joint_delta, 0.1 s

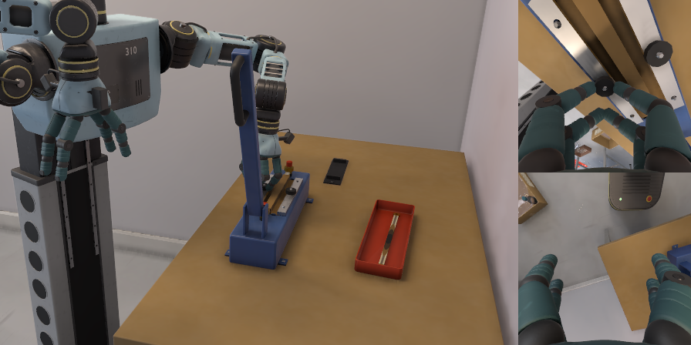R joints -3 120 24 132 -55 84 137, 329 -262 305, 0 0 -100, 0 100 0, 112, tips 19 -66 131, 19 66 131, -19 66 131, -19 -66 131. L joints 64 71 -78 131 -100 80 42, 348 214 97, -3 -12 -99, 96 -28 0, 18, tips 19 17 130, 19 -17 130, -19 -6 127, -19 5 126. Torso joints 706. Base. Camera 1034 -813 640, -51 77 -38, 82 57 3

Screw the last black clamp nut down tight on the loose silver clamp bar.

R499501500500500499500500 L527488475489520536159485t500484493i500528486m500515492r500486492 B500500500
